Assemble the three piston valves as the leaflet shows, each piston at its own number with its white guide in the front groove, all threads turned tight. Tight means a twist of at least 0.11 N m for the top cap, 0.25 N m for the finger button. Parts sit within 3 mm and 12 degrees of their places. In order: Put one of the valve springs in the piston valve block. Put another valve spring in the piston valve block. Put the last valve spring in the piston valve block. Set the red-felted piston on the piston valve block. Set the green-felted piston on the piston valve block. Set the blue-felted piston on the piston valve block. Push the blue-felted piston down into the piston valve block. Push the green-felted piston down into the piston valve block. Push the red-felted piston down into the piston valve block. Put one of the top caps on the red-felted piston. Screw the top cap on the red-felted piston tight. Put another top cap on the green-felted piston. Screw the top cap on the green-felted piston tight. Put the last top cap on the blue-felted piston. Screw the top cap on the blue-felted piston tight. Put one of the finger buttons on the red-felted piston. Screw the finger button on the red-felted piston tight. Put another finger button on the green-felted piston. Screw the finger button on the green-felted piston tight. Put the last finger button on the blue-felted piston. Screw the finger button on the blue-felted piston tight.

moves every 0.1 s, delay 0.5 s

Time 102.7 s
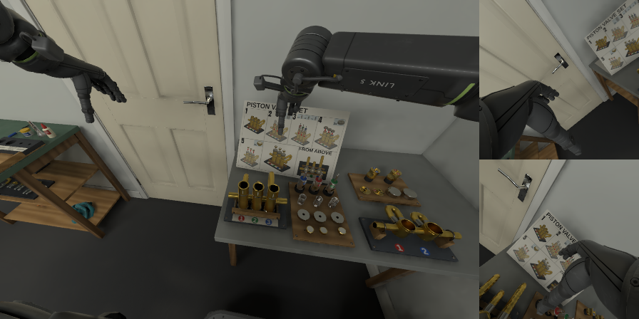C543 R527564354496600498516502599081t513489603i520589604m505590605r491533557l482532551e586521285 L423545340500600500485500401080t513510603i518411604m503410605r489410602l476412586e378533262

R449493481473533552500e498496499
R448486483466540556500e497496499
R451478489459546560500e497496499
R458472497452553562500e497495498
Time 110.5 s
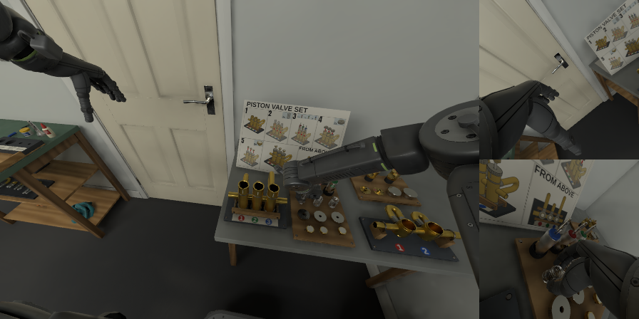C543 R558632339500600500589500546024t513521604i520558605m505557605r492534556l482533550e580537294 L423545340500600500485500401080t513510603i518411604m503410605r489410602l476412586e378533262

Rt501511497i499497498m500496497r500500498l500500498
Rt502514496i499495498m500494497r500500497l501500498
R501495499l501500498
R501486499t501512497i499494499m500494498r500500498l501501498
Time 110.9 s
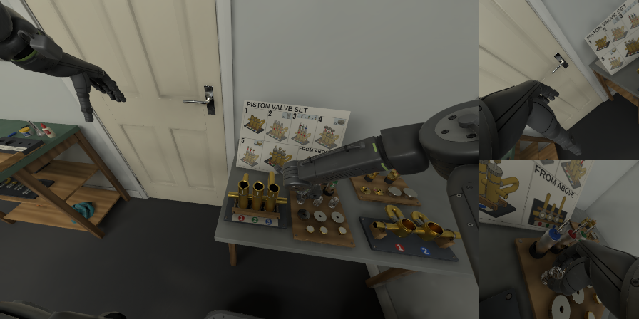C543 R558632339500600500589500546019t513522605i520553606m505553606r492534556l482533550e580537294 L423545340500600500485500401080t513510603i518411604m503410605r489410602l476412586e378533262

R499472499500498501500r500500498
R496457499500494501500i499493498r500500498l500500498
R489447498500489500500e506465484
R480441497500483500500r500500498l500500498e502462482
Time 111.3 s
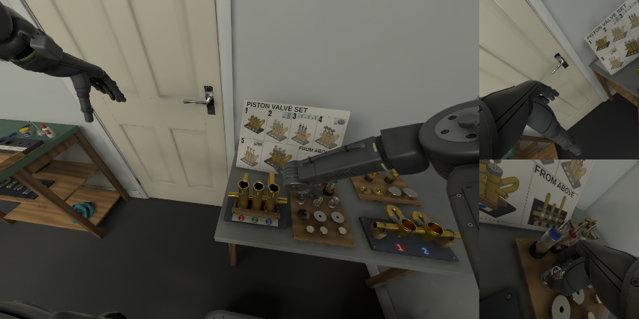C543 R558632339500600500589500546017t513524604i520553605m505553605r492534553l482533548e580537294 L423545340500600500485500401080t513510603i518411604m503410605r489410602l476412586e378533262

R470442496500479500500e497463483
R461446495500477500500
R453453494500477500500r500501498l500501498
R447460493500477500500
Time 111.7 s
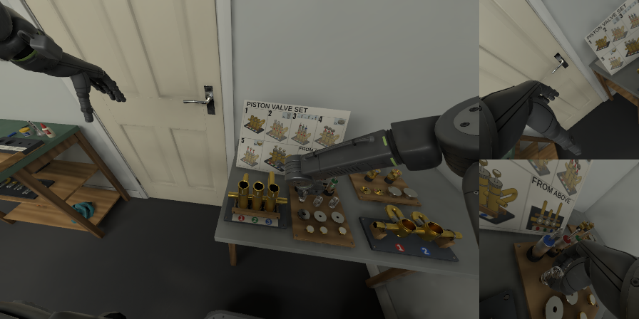C543 R557623339499600500587501549017t513524604i520553605m506553605r492534551l482533546e583529290 L423545340500600500485500401080t513510603i518411604m503410605r489410602l476412586e378533262

R442467493500477500500e477483499
R438473493500477501500e473486501
R437479493500476501500r500501499e470491504
R437485493500476501500e470496506
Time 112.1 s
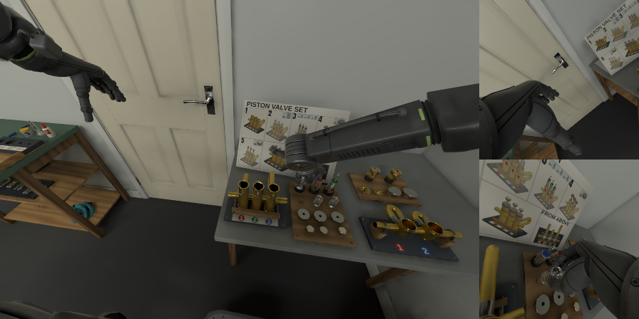C543 R546604338500600500573500568017t513523604i520553605m506553605r492534550l482534545e581517285 L423545340500600500485500401080t513510603i518411604m503410605r489410602l476412586e378533262

R441492493500476501500e472501508
R449499494500477501500e477505509
R462507495500479501500e484508509
R477515497500482501500e494514511
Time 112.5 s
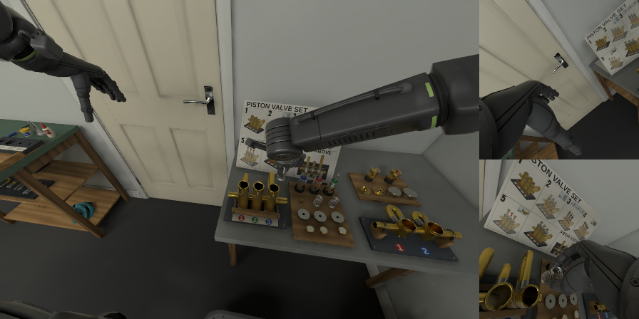C543 R526593336500600500552500585017t513523604i520553605m506553605r492534548l482535543e572512285 L423545340500600500485500401080t513510603i518411604m503410605r489410602l476412586e378533262

R489519498500488501500e502519512
R496519498500493501500e505521512
R500514498e504517509
R501508498e502510505
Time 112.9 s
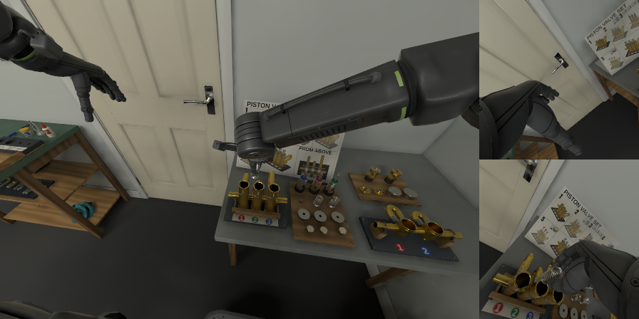C543 R507590335500600500527500596017t513523604i520553605m506553605r492535547l482535543e564513287 L424545340500600500485500401080t513510603i518411604m503410605r489410602l476412586e378532262

Re500505502
Rt502513497r499501499l500501500
hold
hold
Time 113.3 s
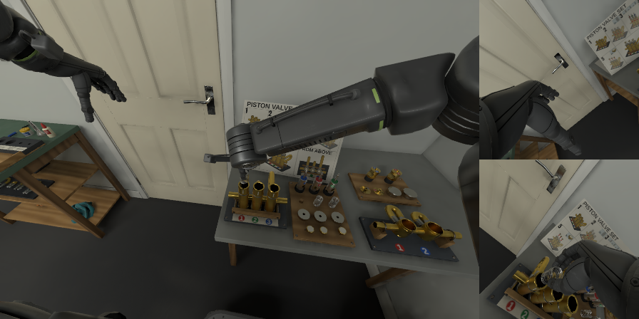C543 R502596334500600499513501599017t513523604i520553605m506553605r492535547l482535543e565519291 L424545340500600500485500401080t513510603i518411604m503410605r489410602l476412586e378532262

R501501500
R501502500
R501505499
R501508499
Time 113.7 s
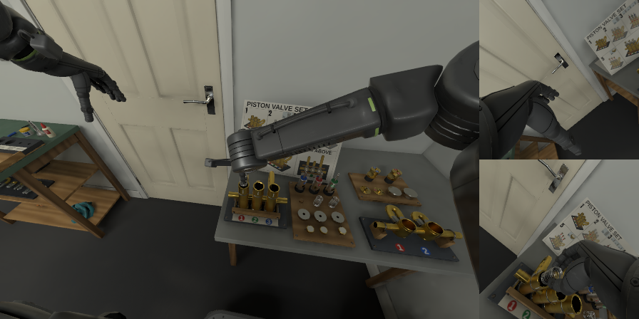C543 R502597334500600500513500599017t513523604i520553605m506553605r491536547l482535543e565519291 L424545340500600500485500401080t513510603i518411604m503410605r489410602l476412586e378532262

R501511498
R501513499
R501514499
R501513499
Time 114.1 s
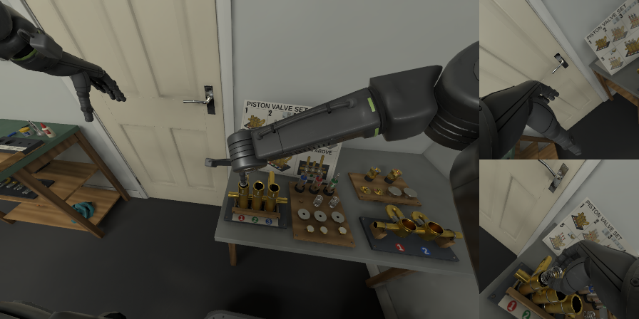C543 R502598334499600500513501599017t513524605i520553605m506553605r491536547l481536543e565520292 L424545340500600500485500401080t513510603i518411604m503410605r489410602l476412586e378532262

R501510499
R501506499
hold
hold
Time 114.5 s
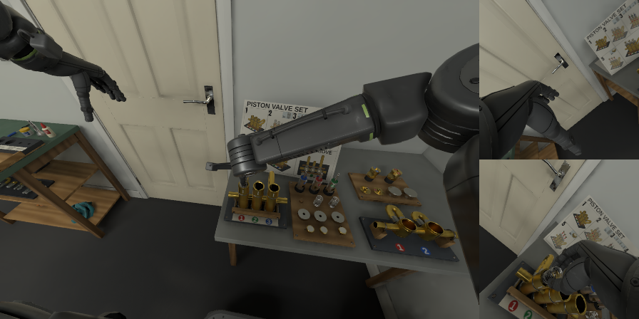C543 R502602334499600500513501599017t513524605i520553605m506553605r491536547l481536543e565522293 L424545340500600500485500401080t513510603i518411604m503410605r489410602l476412586e378532262

hold
Rt501506498i499497499m500497499
Rt500501500i500499500m500499500
R501501499t500499500i500501500m500501500
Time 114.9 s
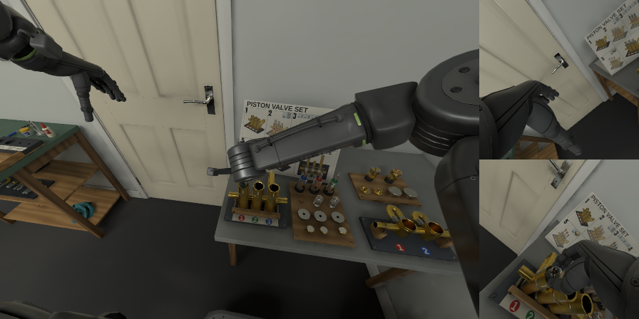C543 R502605334499600500513500599017t513523605i520553605m506553605r491536547l481536543e564524294 L424545340500600500485500401080t513510603i518411604m503410605r489410602l476412586e378532262

Rt500499500i500502500m500502500
Rt500499500i500503500m500503500
Rt500498500i500504500m500504500
Rt500492499i500511500m500511500r500499503l501498502
Ri500515500m500514500l500499502
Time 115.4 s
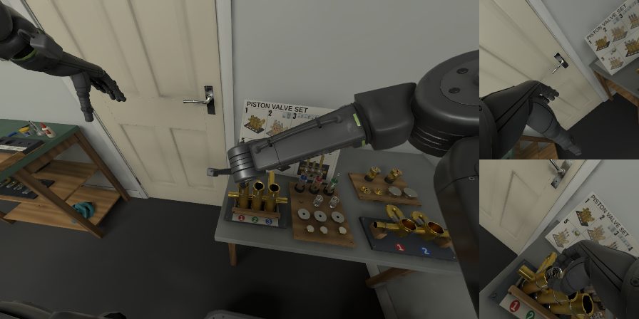C543 R502605334499600500513500599018t513522605i520553605m506553605r491536547l481536543e564524294 L424545340500600500485500401080t513510603i518411604m503410605r489410602l476412586e378532262

Rt500494500i500511500m500514500r500498506l500499503
Ri500503500m500505500r500499503l500499502
R500499498m500499500l501498503
Ri500498500m500496500r500500502l501499503
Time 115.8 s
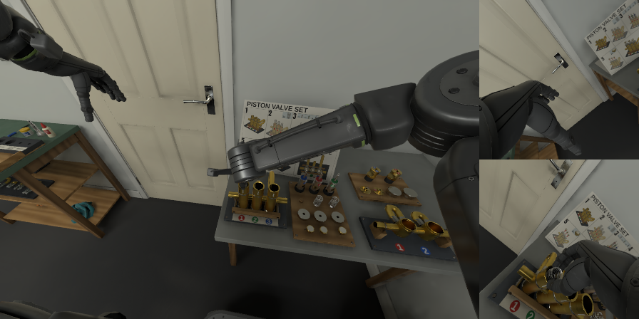C543 R502605334499600500513500599023t513520605i520555605m506556605r491536547l481535543e564524294 L424545340500600500485500401080t513510603i518411604m503410605r489410602l476412586e378532262

Rl501499502
R501499499
R501495499r500500502l500500501
R502489499l500500501
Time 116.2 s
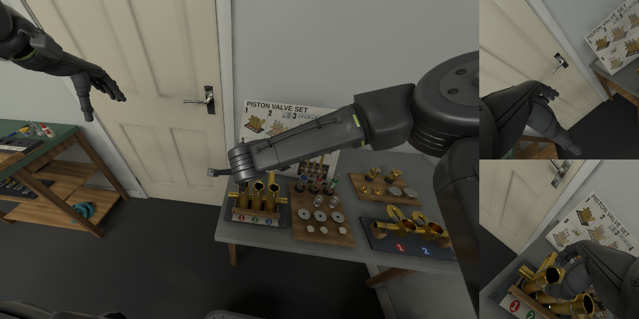C543 R502606334499600500513501599043t513512605i520567605m506569605r491534552l482534546e564524294 L424545340500600500485500401080t513510603i518411604m503410605r489410602l476412586e378532262

R507485499500499500500
R517486499500497500500l500500501
R532489500500493500500e539502491
R547492501500489500500e554506486
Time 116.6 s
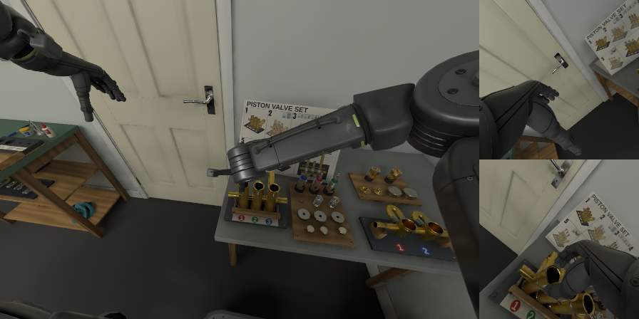C543 R502605334499600500513501599041t513512605i520566605m506566605r491534554l482532548e564524294 L424545340500600500485500401080t513510603i518411604m503410605r489410602l476412586e378532262

R558495501500487500500e565507478
R565498502500486500500e565506471
R567501501500485500500e563508465
R568504501500485500500
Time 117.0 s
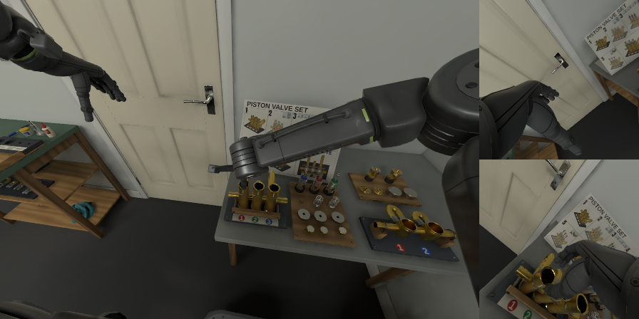C543 R505601334499600500511501599041t513512605i520566605m506566605r491534555l482532550e570522292 L424545340500600500485500401080t513510603i518411604m503410605r489410602l476412586e378532262

R568507501500485500500e558523460
R568510502500486500500e555532459
R567514502501486500500e549536459
R566518502501485499500e542539460
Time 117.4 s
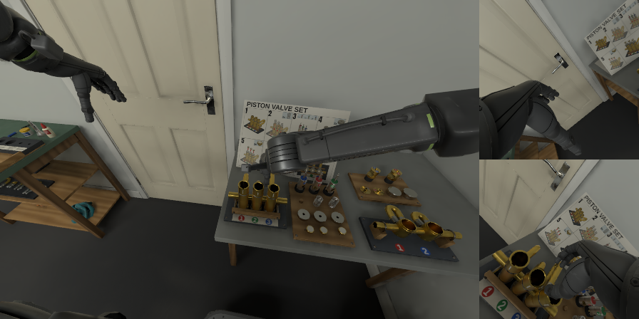C543 R524600335499600499496501600041t513512605i520566605m506566605r491534555l482532550e592525283 L424545340500600500485500401080t513510603i518411604m503410605r489410602l476412586e378533262

R562524501500485499500
R556531501500485499500e523533473
R543537501500486499500e514530484
R527539500501489500500
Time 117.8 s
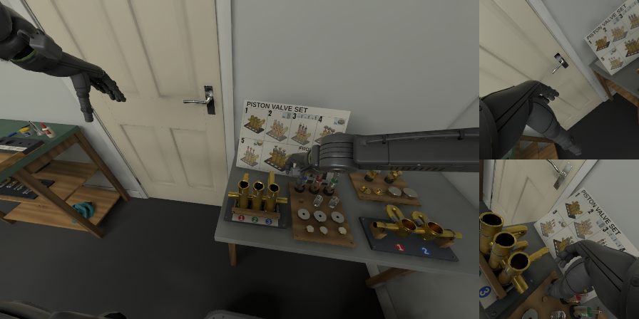C543 R546602336499600499479501598041t513512605i520566605m506566605r491534555l482532550e611533269 L423545340500600500485500401080t513510603i518411604m503410605r489410602l476412586e378533262

R514535499501492500500
R505527499
R501517499
hold
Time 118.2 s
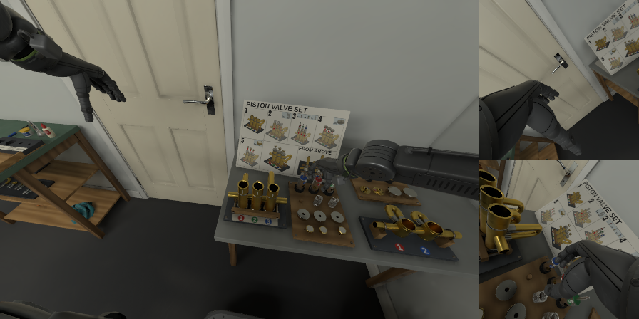C543 R567611337499600499462500593041t513512605i520566605m506566605r491534555l482532550e620545259 L423545340500600500485500401080t513510603i518411604m503410605r489410602l476412586e378533262

hold
hold
hold
hold
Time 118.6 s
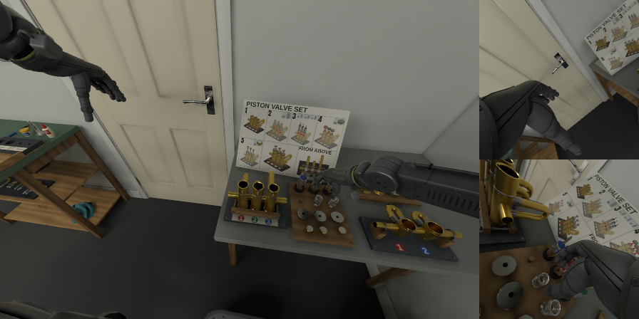C543 R572622337499600500454500589041t513512605i520566605m506566605r491534555l482532550e621550259 L423545340500600500485500401080t513510603i518411604m503410605r489410602l476412586e378532262

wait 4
R500504499t500505499i500496500m500496500
R500510499i500498500m500498500
R500515498t500502500
R500516498t500501500i500499500m500499500
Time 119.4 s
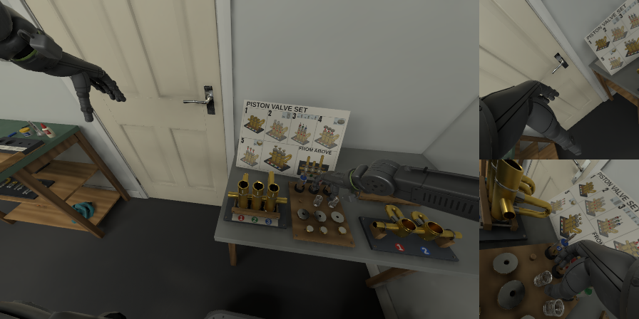C543 R572624337500600500454500589041t513512605i520566605m506566605r491534555l482532550e621551259 L423545340500600500485500401080t513510603i518411604m503410605r489410602l476412586e378532262

R500515499t500505500i500497500m500497500r500500499l501501499
R501512499t500501500i500500501m500500501r501500500l501500500
R501509499t500505500i500498500m500498500
R500505499t500499500i500499500m500499500r500500501
Rm500499500
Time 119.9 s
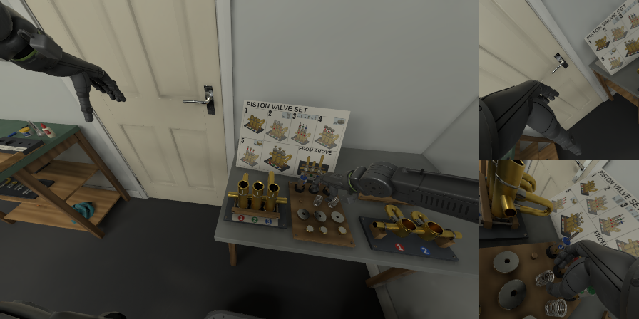C543 R572627337500600500454500589035t513516604i520564605m506564605r491534555l482532550e620552260 L423545340500600500485500401080t513510603i518411604m503410605r489410602l476412586e378532262

hold
hold
Rt500502500i500497500m500497500
Rt500504500i500495500m500495500
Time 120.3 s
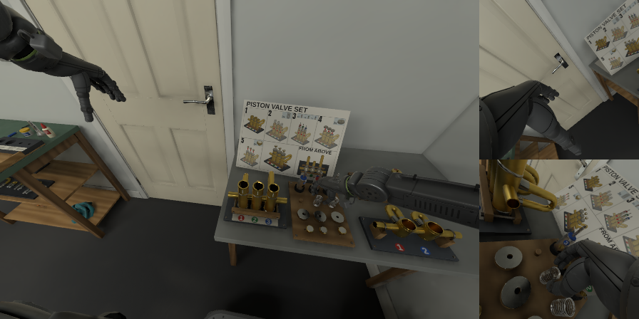C543 R572631337500600500454500589030t513519604i520562605m506562605r492534555l483532550e620554261 L423545340500600500485500401080t513510603i518411604m503410605r489410602l476412586e378532262

Ri500495500m500495500
Rt500504500i500495500m500495500
Rt500503500i500495500m500495500
Rt500503500i500495500m500495500
Rt499500500i500499500m500499500
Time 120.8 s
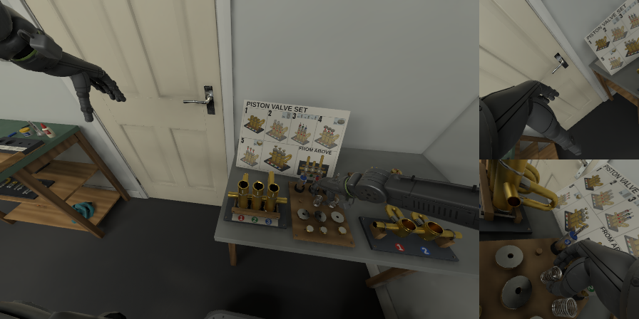C543 R572632337500600500454500589027t513519604i520559605m505559605r492534556l483532550e620554261 L423545340500600500485500401080t513510603i518411604m503410605r489410602l476412586e378532262

Rt500505499i499498499m500498499r500500499
Rt501510497i499496498m500496497r500500497l500500498
Rt501513496i499495498m499495497
R500498499t501512497l501500498
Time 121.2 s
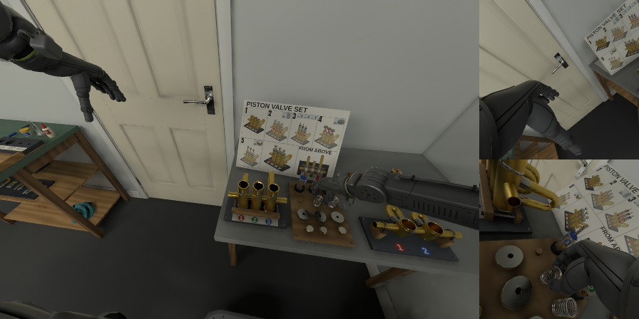C543 R572632337500600500454500589019t513522605i520554606m506554606r492534556l483532550e620554261 L423545340500600500485500401080t513510603i518411604m503410605r489410602l476412586e378532262

R500491499i499494498m500494498r500500498l501500498
R499480499r500500498
R494465498500502500500r500500498l500500498e501484496
R488454498500505500500e500480497
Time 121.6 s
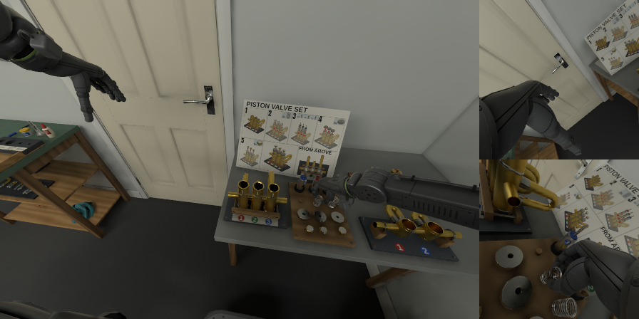C543 R572632337500600500454500589018t513523604i520553605m505554605r492534553l482532549e620554261 L423545340500600500485500401080t513510603i518411604m503410605r489410602l476412586e378532262

R476448497500509500500t501508498i500496499m499496499r500500498l500500498e497477501
R465448496500512500500t501509498r500500498
R455451495500514500500t501510497i499495499m499495498r500500498l500501498
R449455495500515499500t501512497i499494499m500494498r500501498
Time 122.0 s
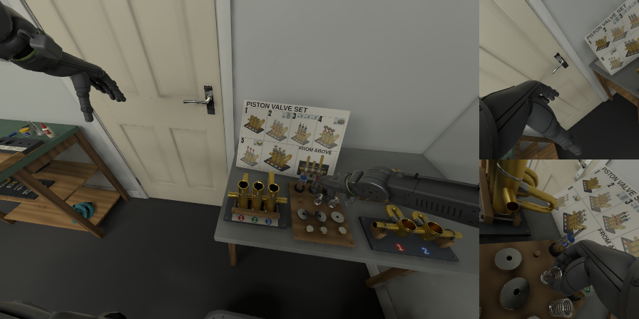C543 R571626337500600500455500589017t513523604i520553605m506553605r492534551l483532546e620552260 L423545340500600500485500401080t513510603i518411604m503410605r489410602l476412586e378532262

R444461495500515500500
R441465494500515500500t501511497l500501499e469475536
R439470494500515500500r500501499e461474540
R438473494500515500500e454474541
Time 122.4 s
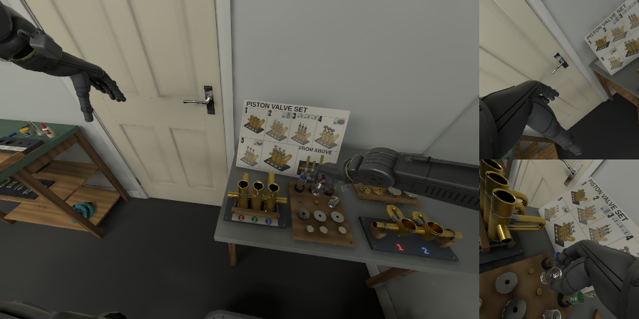C543 R561609336500600500466500594017t513523604i520553605m505553605r492534549l482533544e619544261 L423545340500600500485500401080t513510603i518411604m503410605r489410602l476412586e378532262

R438478493500515500500e450477539
R440483493500515501500e445475535
R448489494500514501500e444473528
R457496495500514501500e447473521
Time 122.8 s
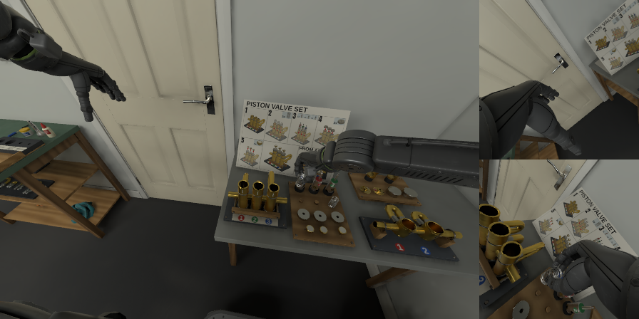C543 R542597335500600500483500599017t513524604i520553606m505553605r492535548l482534543e609536272 L423545340500600500485500401080t513510603i518411604m503410605r489410602l476412586e378532262

R472506496500512500500e457479514
R485513497500510500500e470490510
R495517498
R499515499
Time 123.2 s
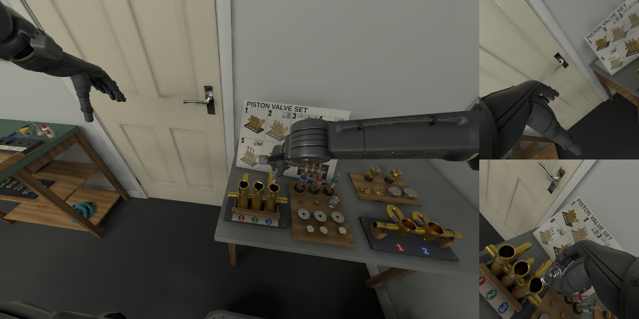C543 R522591333500600500500500600017t513524604i520553606m505553605r492535547l482534543e592528285 L423545340500600500485500401080t513510603i518411604m503410605r489410602l476412586e378532262

R501511499
hold
hold
hold
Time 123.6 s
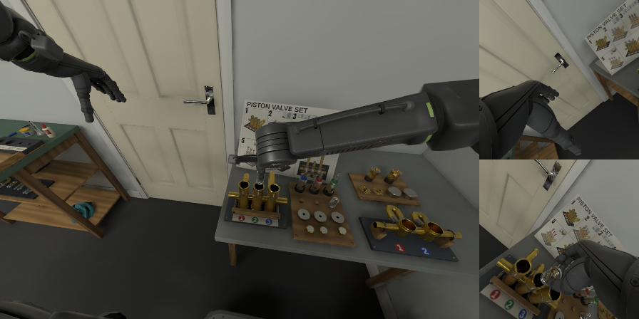C543 R514594332500600499513501599017t513524604i520553606m505553605r492535547l482534543e580523289 L424545340500600500485500401080t513510603i518411604m503410605r489410602l476412586e378533262

hold
hold
hold
hold
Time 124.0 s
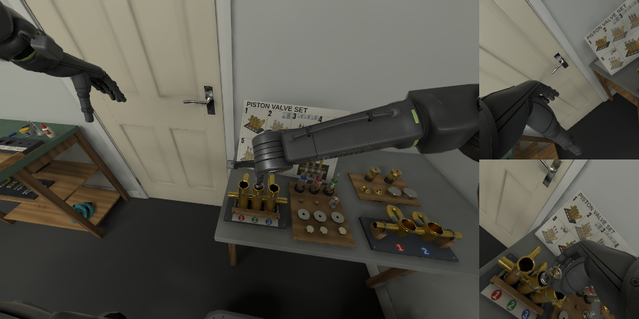C543 R514597332500600499513501599017t513524604i520553606m505553605r492535547l482534543e579524290 L423545340500600500485500401080t513510603i518411604m503410605r489410602l476412586e378533262

R502499499
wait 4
R500501499
R500503500
R500506500
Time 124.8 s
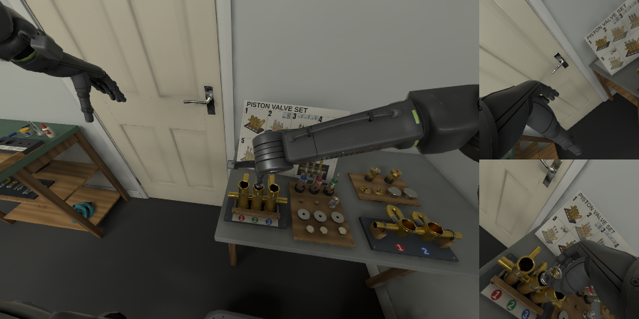C543 R514597332500600499513501599017t513524604i520553606m505553605r492535547l482534543e580525290 L423545340500600500485500401080t513510603i518411604m503410605r489410602l476412586e378533262

R501508499
R501511499
R501513498
R501514499
R501513499
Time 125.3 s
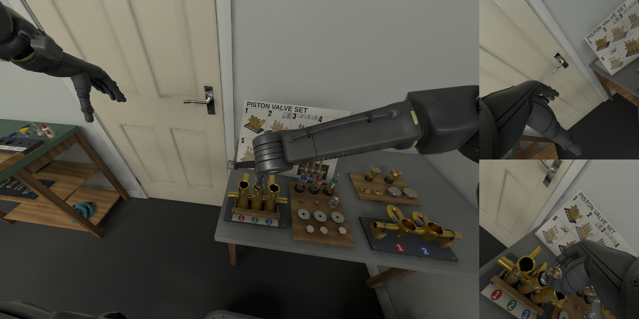C543 R514598332500600499513501599017t513524604i520553606m505553605r492535547l482534543e579525290 L423545340500600500485500401080t513510603i518411604m503410605r489410602l476412586e378533262

R501509499
R501506499
hold
hold
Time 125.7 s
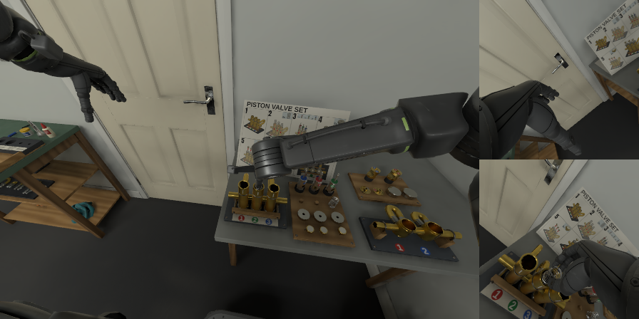C543 R514602332500600499513501599017t513524604i520553606m505553605r492535547l482534543e579528291 L423545340500600500485500401080t513510603i518411604m503410605r489410602l476412586e378533262

hold
Rt501508498i499495498m500496498r500501500l500501500
Rt500503500i500498500m500499500
R501500499t500499500i500501500m500501500r500499500l500499500
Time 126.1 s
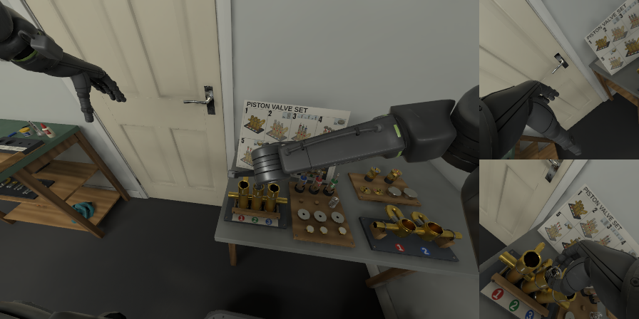C543 R514605332500600499513501599017t513524604i520553606m505553605r492535547l482534543e579529292 L423545340500600500485500401080t513510603i518411604m503410605r489410602l476412586e378533262

Rt500499500i500502500m500501500r500499500l500499500
Rt500499500i500502500m500502500
Rt500498500i500503500m500503500
Rt500495500i500508500m500507500r500500501l500500501
Rt500491500i499512500m500510500l500500503
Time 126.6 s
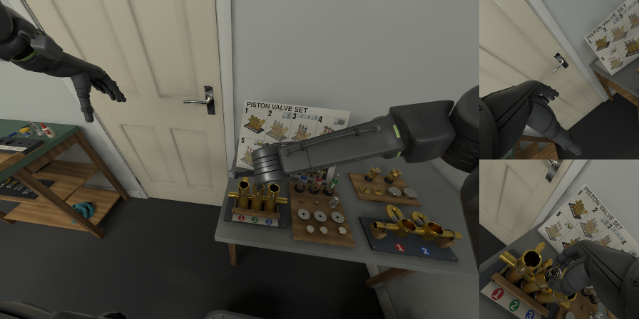C543 R514605332500600499513501599019t513522604i521554606m505554606r492536547l482535543e579529292 L423545340500600500485500401080t513510603i518411604m503410605r489410602l476412586e378533262

Rt500493500i499508500r500499505l500499503
Rl501499505
hold
Rl501500503
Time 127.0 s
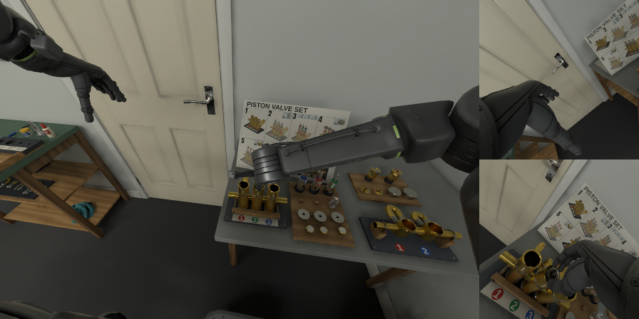C543 R514605333500600499513501599025t513520604i521558606m505558605r492535548l482534543e579530292 L423545340500600500485500401080t513510603i518411604m503410605r489410602l476412586e378533262

Rr500500502
Rl500500501
R500498498l500500501
R501493498r499500502e498493498
